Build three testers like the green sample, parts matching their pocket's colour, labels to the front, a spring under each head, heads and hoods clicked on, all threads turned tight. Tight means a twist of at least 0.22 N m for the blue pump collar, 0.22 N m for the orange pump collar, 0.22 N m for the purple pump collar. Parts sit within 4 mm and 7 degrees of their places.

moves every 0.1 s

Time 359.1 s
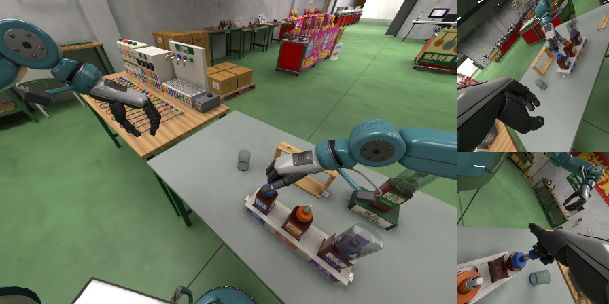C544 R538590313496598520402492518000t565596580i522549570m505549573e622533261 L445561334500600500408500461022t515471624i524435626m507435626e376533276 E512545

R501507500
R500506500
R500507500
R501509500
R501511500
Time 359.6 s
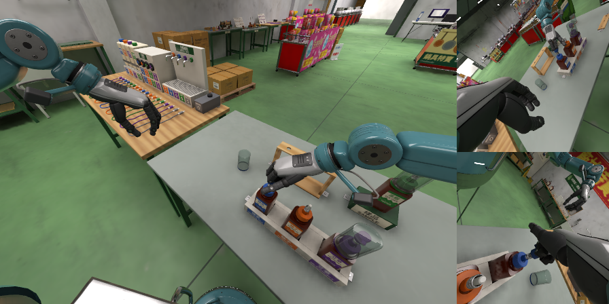C544 R538591313494598520402491518000t565596580i522549570m505549572e622534262 L445561335500600500408501461022t515471624i524435626m507435626e376533277 E512545

R501513500m500500502
R501514500
R501512499
Rm500501502
hold
Ri500500501m500501503
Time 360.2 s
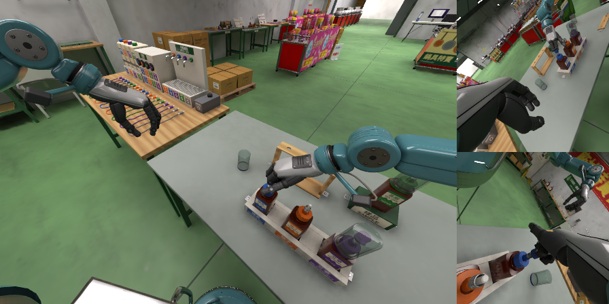C544 R538592314494598521402490518000t565596580i522549570m505549572e622535261 L445561335500600500408500461022t515471624i524435626m507435626e376533277 E512545

hold
R501511500
R501506500e499496502
R500501500i500499501e497494503
R499495500i500499501e498493502
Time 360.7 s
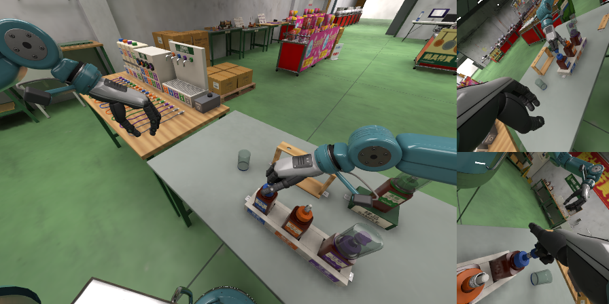C544 R538592313494598520402491518000t565596580i522549571m505549573e622534261 L445561334500600500408500461022t515471624i524435626m507435626e376533277 E512545

R499489500
R499484500496500498500m500500499
R500483501492500498500i500501499
R500483502490500498500
R500483502490500498500
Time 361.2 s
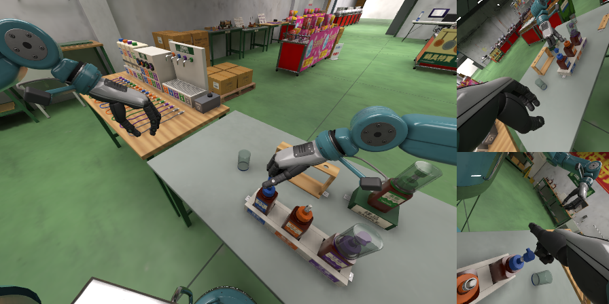C544 R538585313498599510402496519000t565596580i522549570m505549573e620530264 L445561334500600500408500461022t515471624i524435626m507435626e376533276 E512545

R500485502492500498500
R501488501493500498500
R500493500
hold
hold
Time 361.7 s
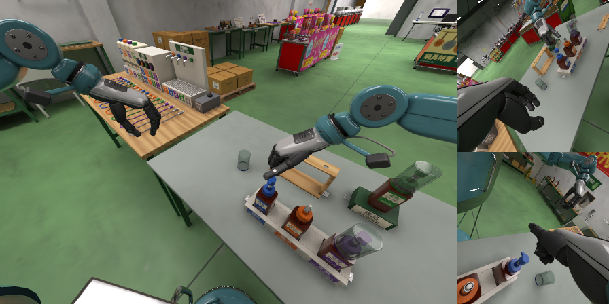C544 R538579313500600500402500519000t565596580i522549570m505549573e617528266 L445561335500600500408500461022t515471624i524435626m507435626e376533276 E512545

hold
R510496499500503500500i500505509m500505510 L509504504500501500500t500505500i500495499m500495499
R521491497500506500500e513493482 L520509508t500511500i500489499m500489499
R533486495500510500500 L533515513500502500500t500516500i500484500m500485500
R541483493500513500500 L540518516500503500500t500516500i500484500m500485500
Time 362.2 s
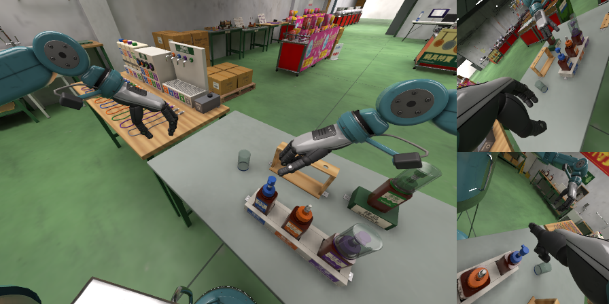C544 R549575312500600500405500530000t565596580i522554579m505554583e622526259 L455566339500600500407500463046t515484624i524422625m507422625e380533283 E512545

R545481492500514500500 L544521517500503500500
R547481493499515500500 L545522518500503500500
R547481493499515500500 L545522518501503500500m500498500
R547482492500514500500 L545522518501503500500e533502530
R548483492500514500500e511501464 L545522517500503500500e535503528
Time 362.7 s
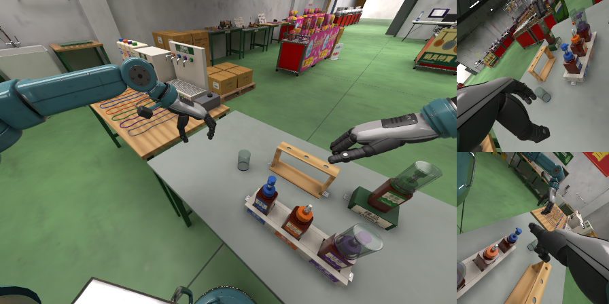C544 R574565307499600500416499554000t565596580i522554579m505554583e633527238 L480578348500600500405500469062t515492624i524415625m507415625e396534301 E512545

R548484492500515500500 L545521518501503500500e539506527
R546487493500514499500 L544523518501503499500e540509524
R542492493499512499500 L544524517500503499500e540510520
R531498495499510500500 L543525518500503500500
R520504497500507500500 L543525518501503500500
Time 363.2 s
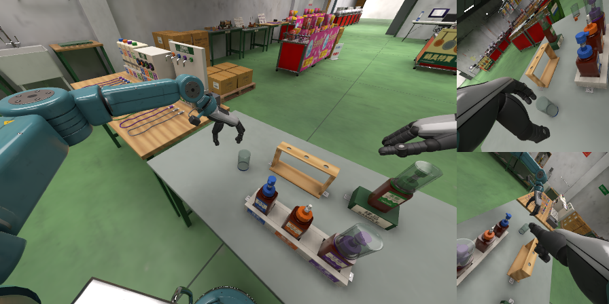C544 R595560304499600500431500572000t565596580i522554579m505554583e636529224 L504591358500600499403499475062t515492624i524415625m507415625e418538313 E512545

R510505499 L541526517501503500500
R502502500500501499500 L537526515501503500500
L527523511
L516518507501501499500
L507510504
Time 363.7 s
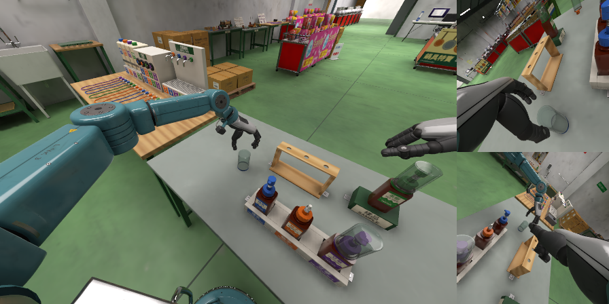C544 R597561304500600500432500573000t565596580i522554579m505554583e636530222 L519602364500600500402500478062t515492624i524415625m507415625e439547317 E512545

R500500500 L502504501
hold
L499500500
hold
hold
L500505500
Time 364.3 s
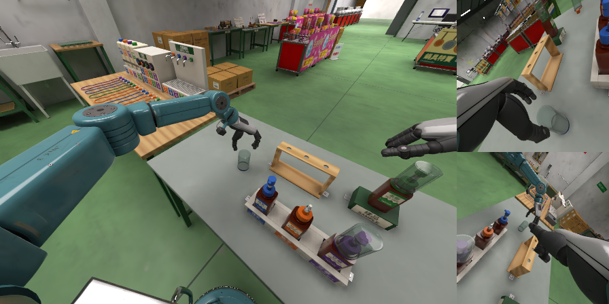C544 R597561304500600500432500573000t565596580i522554579m505554583e636530222 L519603364500600500402500478062t515492624i524415625m507415625e439548317 E512545

L500510500
L499517500
L499520500500501500500
L499520500e504508499
L500517500
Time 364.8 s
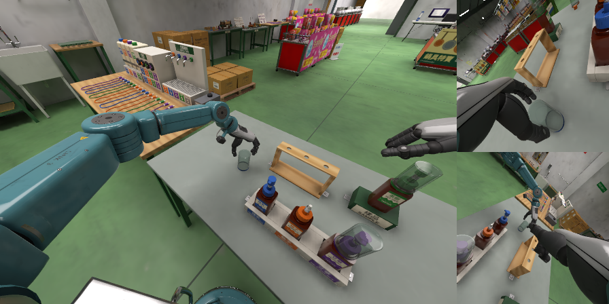C544 R597561304500600500432500573000t565596580i522554579m505554583e636530222 L518612364500600500402500479062t515492624i524415625m507415625e440552316 E512545

L500513500
L500508500
L500503500
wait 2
Lt501496500i500503500m500503500
Lt501494500i500506500m500505500
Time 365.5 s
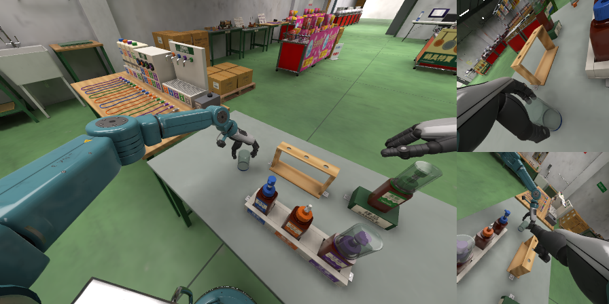C544 R597561304500600500432500573000t565596580i522554579m505554583e636530222 L518615364500600500402500479061t515491624i524415625m507415625e441554316 E512545

hold
Lt500495500i500505500m500505500
Lt500496500i500505500m500505500
Lt500496500i500505500m500505500
Lt500501500i500500501m500505500
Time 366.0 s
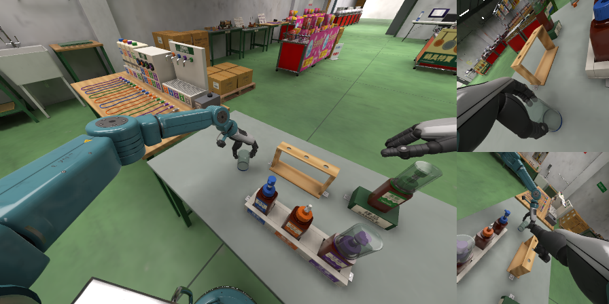C544 R597561304500600500432500573000t565596580i522554579m505554583e636530222 L518615364500600500402500479047t515485624i524423625m507423625e441554316 E512545

Lt500497500i500501500m499500500
Lt500493499i500502499m500501499
Lt500488499i499505499m500503499
L500499500
L500494500i499506500m500506499
